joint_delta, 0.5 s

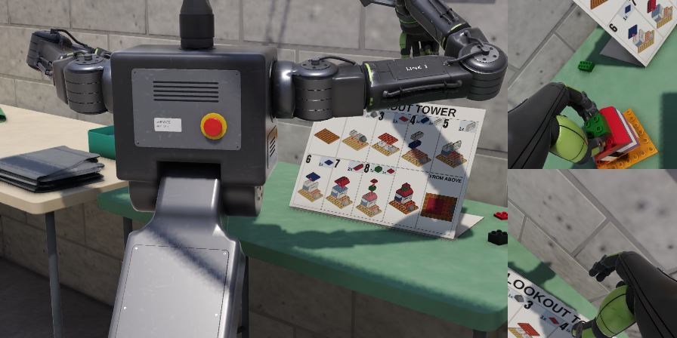R joints 103 75 -69 109 73 -98 50, 446 -408 335, 1 0 -100, 92 -39 1, 73, tips 15 3 125, 23 91 125, 6 91 125, -10 41 66, -22 39 59. L joints 100 42 -111 119 66 -41 39, 435 57 114, 2 -1 -100, -65 76 -2, 25, tips 15 -28 124, 24 -68 125, 7 -68 125, -10 -43 56, -22 -42 51. Torso joints 372. Base. Camera -1362 -352 564, 95 17 -25, 17 -98 -1

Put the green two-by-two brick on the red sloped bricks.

R501499501499500498500501t500500500i500500500m500500500r500500499l500500500 L498501504501500496499485t505461483i497521493m499519492r500500500l500500500 B500500500
